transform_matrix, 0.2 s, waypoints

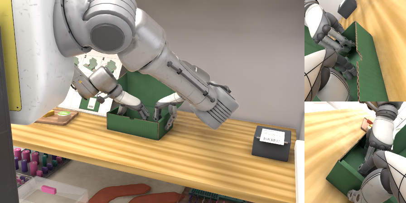R 639 -284 35, 1 2 -100, 14 99 2, 4, tips 17 41 132, 23 63 134, 6 61 134, -11 60 131. L 667 -149 20, 26 0 -97, -12 99 -3, 65, tips 12 -10 134, 25 -91 135, 7 -93 135, -12 -93 131. Base. Camera -566 -444 540, 93 16 -31, 18 -98 3
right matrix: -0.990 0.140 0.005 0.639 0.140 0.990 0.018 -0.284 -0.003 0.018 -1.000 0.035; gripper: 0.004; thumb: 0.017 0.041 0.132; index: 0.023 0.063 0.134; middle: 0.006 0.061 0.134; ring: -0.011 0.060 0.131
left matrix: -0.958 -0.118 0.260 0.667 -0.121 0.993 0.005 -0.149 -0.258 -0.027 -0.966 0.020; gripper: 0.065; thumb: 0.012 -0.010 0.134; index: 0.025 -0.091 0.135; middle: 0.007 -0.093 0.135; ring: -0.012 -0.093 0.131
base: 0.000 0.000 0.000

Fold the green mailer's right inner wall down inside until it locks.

right matrix: -0.990 0.141 0.002 0.639 0.141 0.990 0.017 -0.284 0.000 0.018 -1.000 0.034; gripper: 0.005; middle: 0.006 0.062 0.133
left matrix: -0.958 -0.120 0.259 0.667 -0.122 0.993 0.012 -0.147 -0.259 -0.020 -0.966 0.006; gripper: 0.066; index: 0.025 -0.092 0.136; middle: 0.007 -0.092 0.135; ring: -0.012 -0.092 0.131
